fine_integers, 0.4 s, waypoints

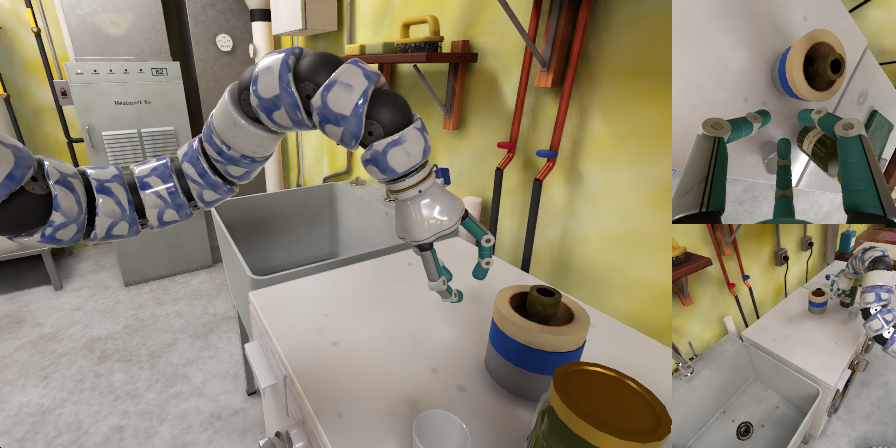R 684 -544 191, 39 -28 -88, -16 -96 23, 36, tips 0 -26 146, 23 13 146, -23 13 146. Camera 289 -797 465, 54 74 -40, 80 -60 -1
68353,-54379,19070,28095,-1602,6018,3636,0,-2578,14637,2303,1303,14640,-2268,1331,14628

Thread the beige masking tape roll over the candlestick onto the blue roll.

64011,-51695,20615,28145,-1630,5855,3664,0,-2602,14645,2318,1300,14636,-2280,1328,14623
